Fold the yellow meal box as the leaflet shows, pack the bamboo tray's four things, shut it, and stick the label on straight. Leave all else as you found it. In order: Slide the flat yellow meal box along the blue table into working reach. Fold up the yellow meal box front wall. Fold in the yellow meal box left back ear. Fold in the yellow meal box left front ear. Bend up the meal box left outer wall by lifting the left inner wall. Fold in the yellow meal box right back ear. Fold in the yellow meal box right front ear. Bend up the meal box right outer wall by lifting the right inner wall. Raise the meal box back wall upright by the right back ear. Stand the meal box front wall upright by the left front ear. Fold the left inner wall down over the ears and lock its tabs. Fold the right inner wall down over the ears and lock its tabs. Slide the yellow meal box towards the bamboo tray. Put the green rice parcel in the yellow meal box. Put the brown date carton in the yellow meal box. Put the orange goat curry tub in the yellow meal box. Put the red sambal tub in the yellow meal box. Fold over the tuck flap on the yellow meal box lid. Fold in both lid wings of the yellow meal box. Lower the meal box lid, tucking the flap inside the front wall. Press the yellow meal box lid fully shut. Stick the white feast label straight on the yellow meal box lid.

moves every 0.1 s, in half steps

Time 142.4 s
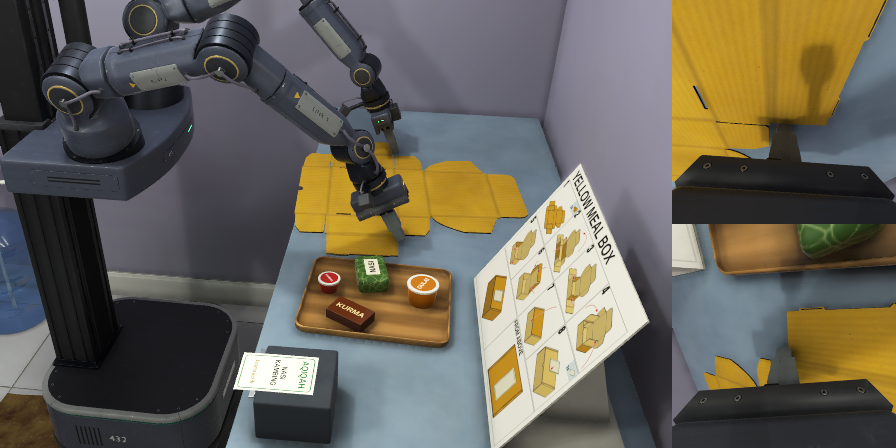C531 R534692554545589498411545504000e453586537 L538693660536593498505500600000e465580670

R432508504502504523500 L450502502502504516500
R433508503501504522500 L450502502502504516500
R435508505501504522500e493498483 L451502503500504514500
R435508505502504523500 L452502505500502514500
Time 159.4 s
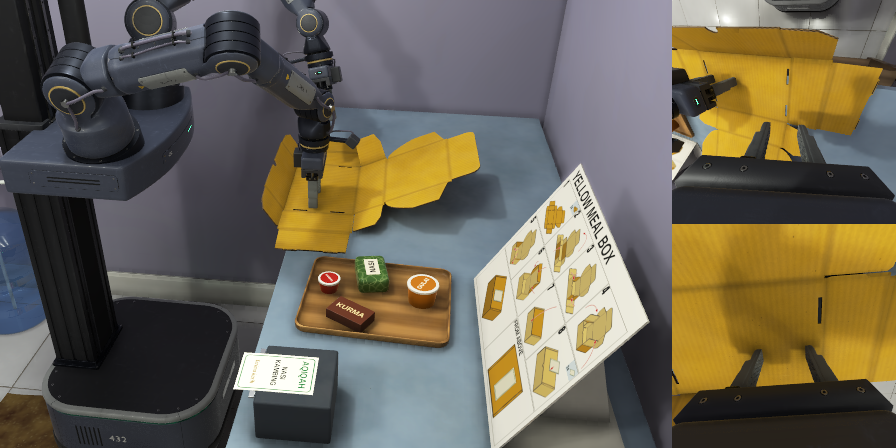C531 R489694595501600500493500400060e455587543 L495666647522593469514529595031e440552692

L414526544516496488469
L415524543515496490500
L415524543514494488500
L416526545515494487500
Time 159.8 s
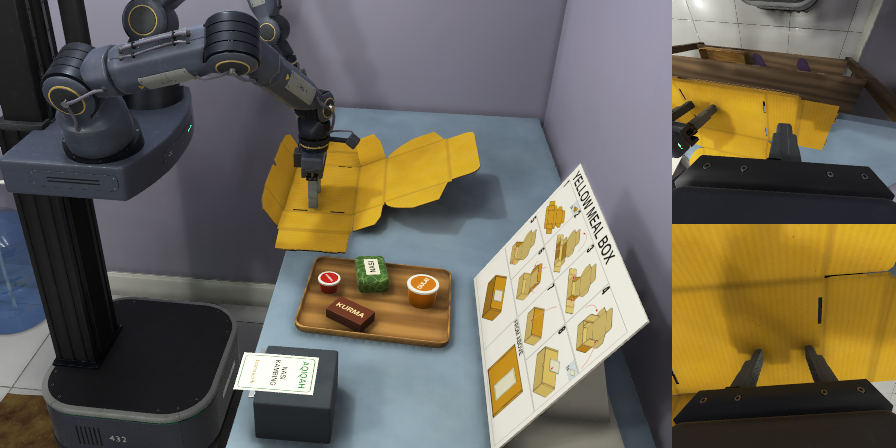C531 R489694595501600500493500400060e455587543 L479671656530593479513518597000e434544684

L421532544516496488500
L431540544516496488500
L471558528515494487500
L506574505514494488500
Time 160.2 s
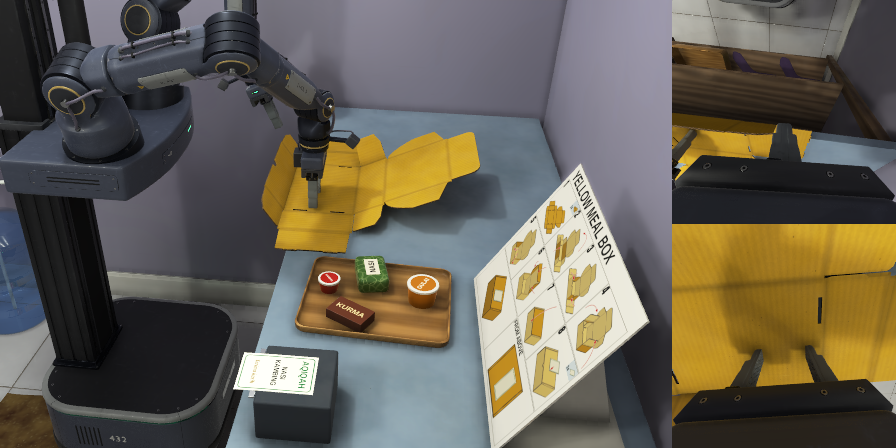C531 R489693595501600500493500400060e455587543 L463682665541591492510505599000e445550670

L519562472510498493500e574580403
L516534450
L525500463
L539478489
